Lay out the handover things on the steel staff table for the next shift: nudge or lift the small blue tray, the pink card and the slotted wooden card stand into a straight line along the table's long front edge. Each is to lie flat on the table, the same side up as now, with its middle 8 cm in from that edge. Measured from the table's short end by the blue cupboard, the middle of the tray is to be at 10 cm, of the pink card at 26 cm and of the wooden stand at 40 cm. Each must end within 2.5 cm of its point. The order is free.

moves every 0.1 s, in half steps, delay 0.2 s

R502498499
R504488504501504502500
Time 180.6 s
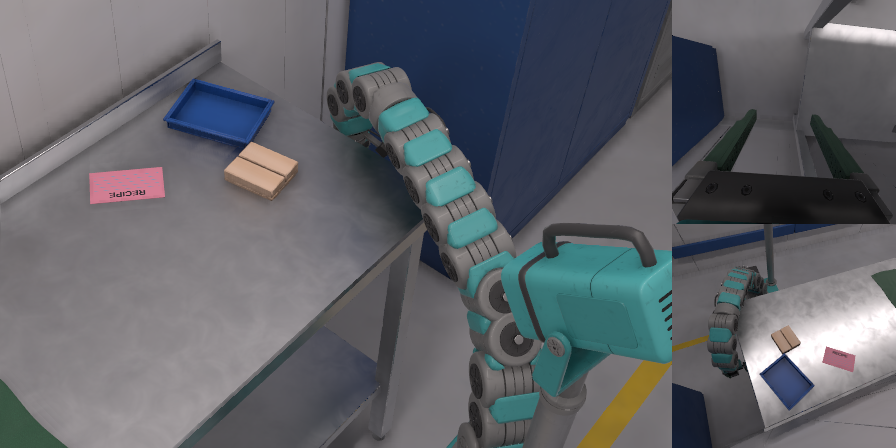C547 R525878623500600500436500423080e551795569

R507474510503512505460
R513458516504520507460
R517446521504526509460
R518438522504532512460
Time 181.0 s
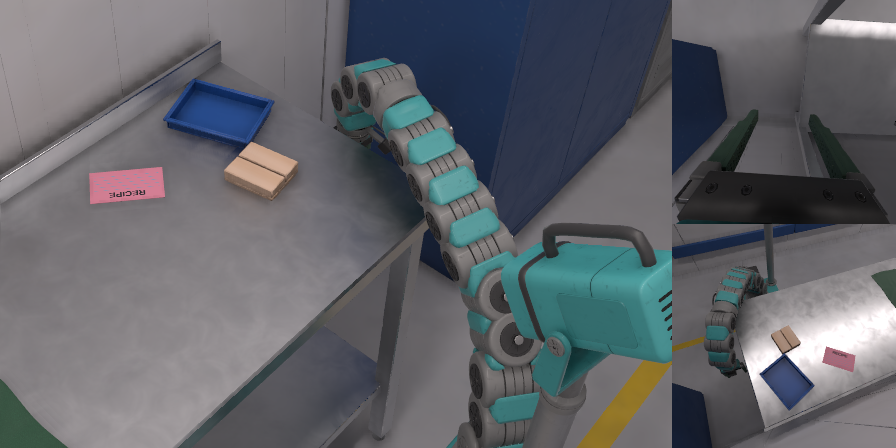C547 R527873625497600502429499429066e554793569

R515434521502534513460
R513432521502536513460
R511434517503536514461
R508436512503534514500
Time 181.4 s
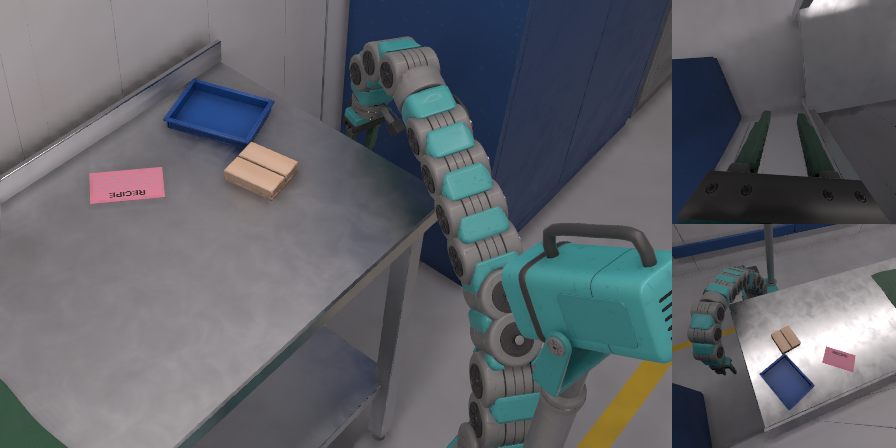C547 R531857631488599506412492453026e561788570

R507434510500534513500
R504436507500536513500
R500440504498536514500
R497440499496534515500
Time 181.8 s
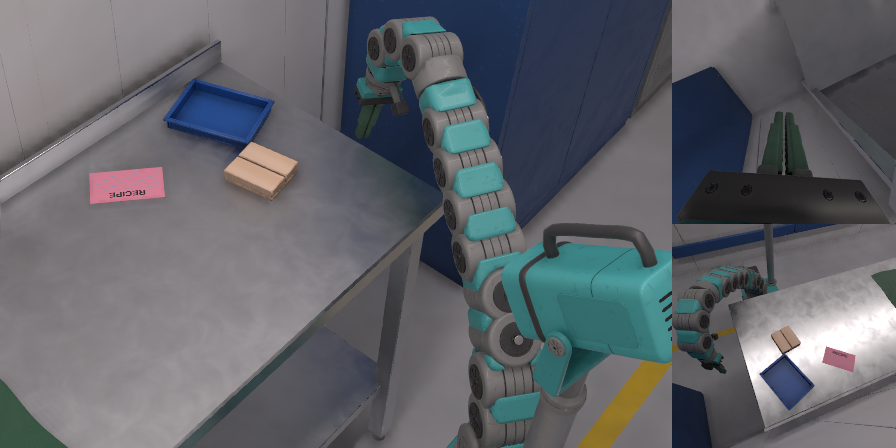C547 R532844633480597510405483475000e567784569

R496442497496534515500
R493444495496534515500
R489444492496534515500
R490446489495534516500
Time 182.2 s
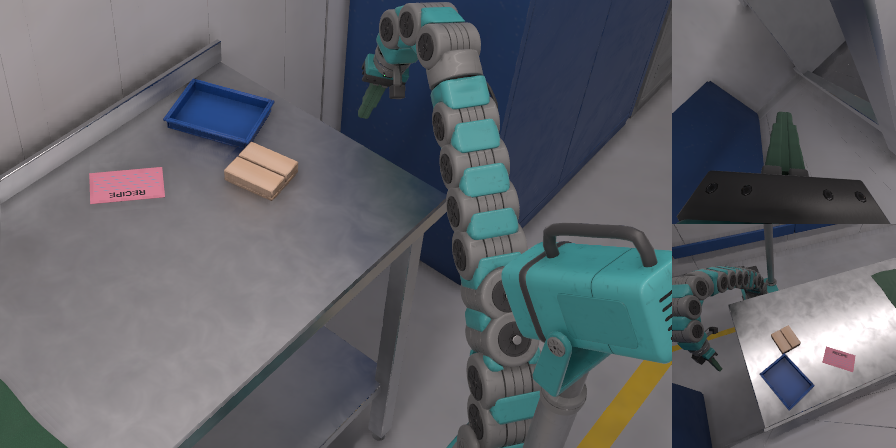C547 R531830632471595515405471505000e570781568

R488448486492534515500
R485450483492534515500
R482452482495532516500
R483452479493532517500
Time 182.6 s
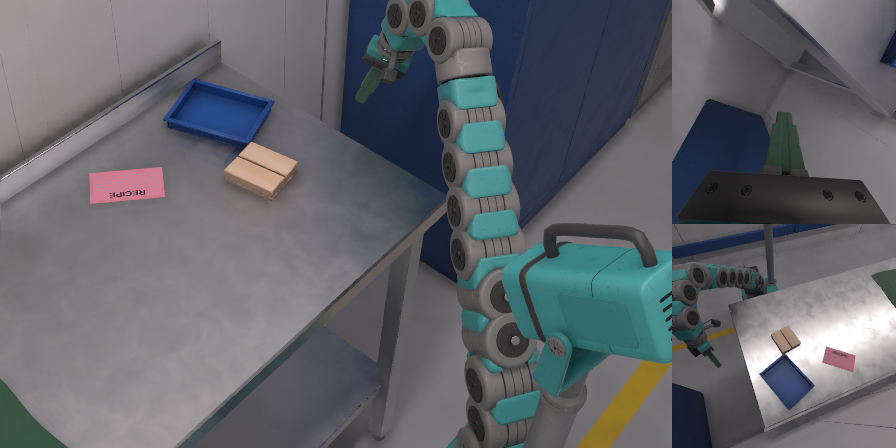C547 R528820630466592518412462528000e571778565

R479454477490534516500
R479458475490534516500
R478460473490532516500
R477462471487530515500
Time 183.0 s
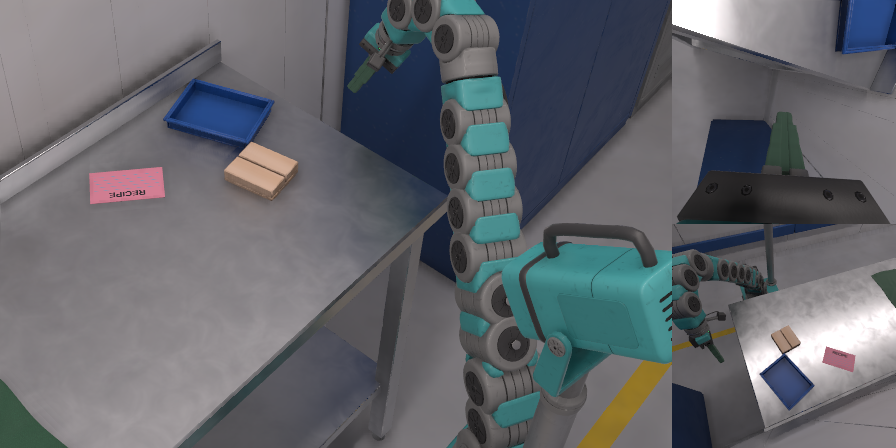C547 R523810625459589522428454552000e572773559

R473466469487530515500
R474468466488532517500
R472468462487532518500
R471472465486532516500
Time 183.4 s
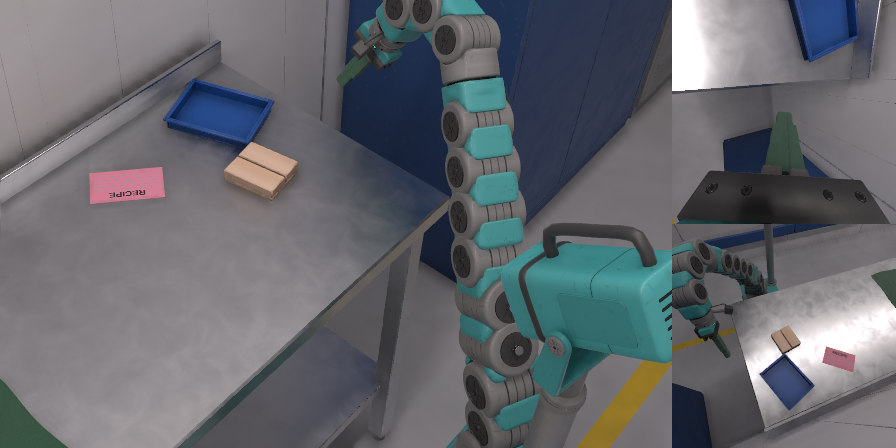C547 R518803618454586524449453572000e572768552

R470476463486530516500
R469478460486530516500
R469480460486530516500
R468486458483530515500
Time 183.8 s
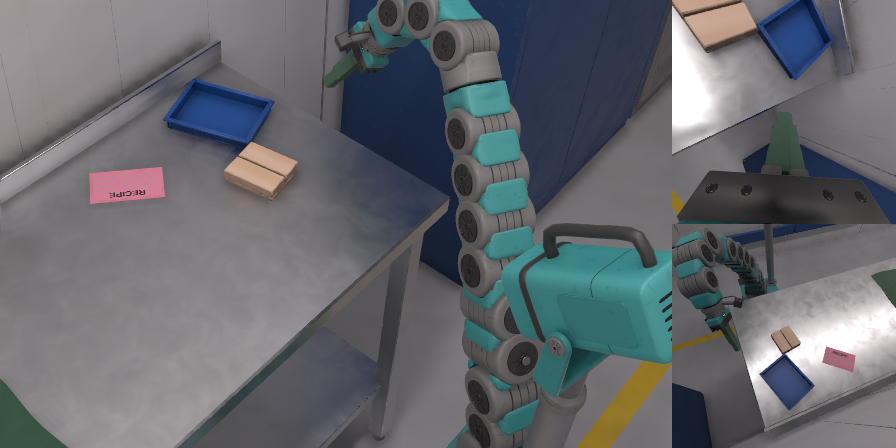C547 R510797609449582527477458588000e571763543

R467486456484530517500
R465492457483530515500
R466494454483530515500
R466496454483528515500
